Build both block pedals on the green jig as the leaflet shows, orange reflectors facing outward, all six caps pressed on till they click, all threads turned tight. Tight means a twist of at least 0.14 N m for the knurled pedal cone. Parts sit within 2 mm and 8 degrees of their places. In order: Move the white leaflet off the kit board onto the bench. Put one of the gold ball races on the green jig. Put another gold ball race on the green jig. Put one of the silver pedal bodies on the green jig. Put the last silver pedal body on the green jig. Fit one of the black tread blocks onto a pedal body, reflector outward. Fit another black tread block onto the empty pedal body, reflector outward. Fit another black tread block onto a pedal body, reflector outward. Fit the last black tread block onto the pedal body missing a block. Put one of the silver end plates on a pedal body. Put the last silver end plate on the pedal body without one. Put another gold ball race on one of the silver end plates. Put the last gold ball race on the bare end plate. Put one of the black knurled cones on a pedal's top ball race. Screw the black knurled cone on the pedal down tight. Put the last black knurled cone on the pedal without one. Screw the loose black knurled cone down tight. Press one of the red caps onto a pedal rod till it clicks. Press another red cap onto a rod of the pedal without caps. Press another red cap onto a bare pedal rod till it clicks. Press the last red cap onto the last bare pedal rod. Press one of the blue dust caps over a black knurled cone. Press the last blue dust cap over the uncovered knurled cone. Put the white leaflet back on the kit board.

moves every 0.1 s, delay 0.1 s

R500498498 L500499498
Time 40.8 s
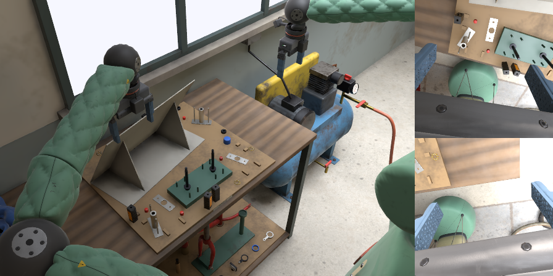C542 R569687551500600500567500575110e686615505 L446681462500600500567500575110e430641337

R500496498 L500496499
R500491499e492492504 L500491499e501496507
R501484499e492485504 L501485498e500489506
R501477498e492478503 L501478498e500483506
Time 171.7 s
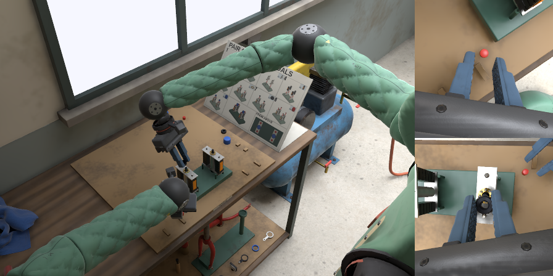C542 R479725473539589477449500414019e576644519 L476751448501589546600500498024e421654319

R503502499
R502504500
R502506500
R502506500
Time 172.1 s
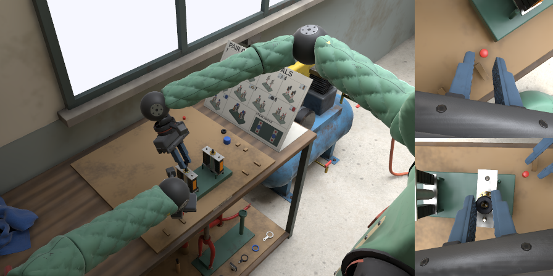C542 R480726473539589476449500414019e577645520 L476751448501589546600500498024e421654319

R501504500e493505497
R501503500e493504497
hold
hold
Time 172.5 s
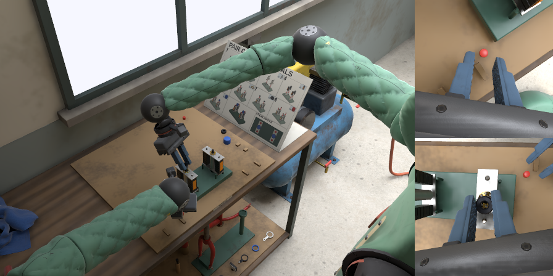C542 R480728473539589476449500414019e576645519 L476750447501589546600500498024e421654319

hold
R501502500
R500501501
R500501500
R501501499
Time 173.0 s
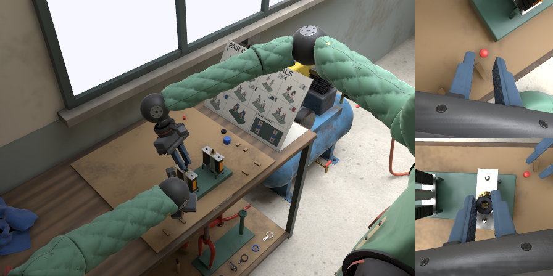C542 R480728473540589476449500414019e576646519 L476751448501589546600500498024e421654319

R502501498
R503501498
hold
R504501499
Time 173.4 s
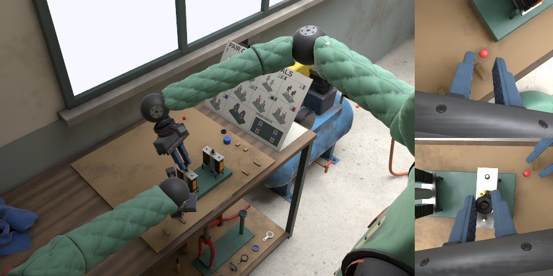C542 R480728473539589476449500414019e576645519 L476751448501589546600500498024e421654319

R503501500
R502501501
R500501501
R500502500
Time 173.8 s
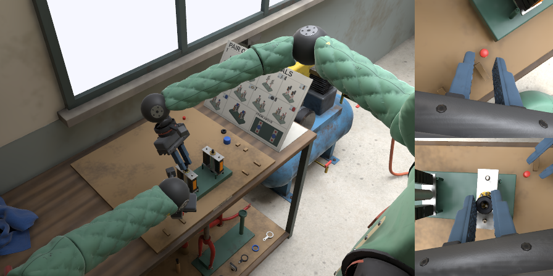C542 R480728473539589476449499414019e577646520 L476750447501589546600500498024e421654319

hold
R502503499
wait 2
R501502500
R500501501
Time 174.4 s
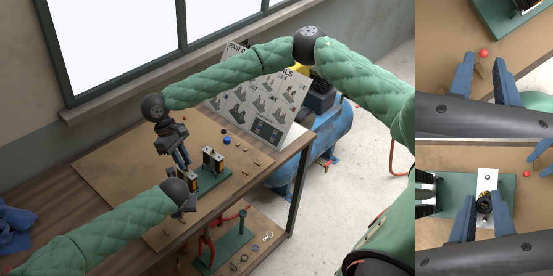C542 R480728473539589476449500414019e577646519 L476751448501589546600500498024e421654319

R500501500
R500501498
R502501497
R503501497
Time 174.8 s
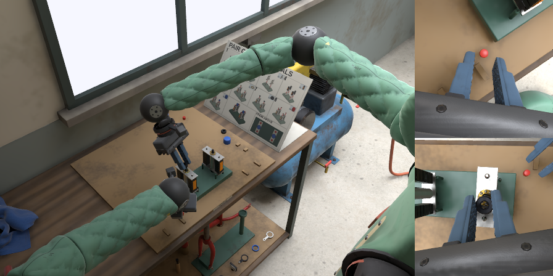C542 R479728473539589476449500414019e576646519 L476751448501589546600500498024e421654319

R504501499
R505501501
R503501502
R501501502
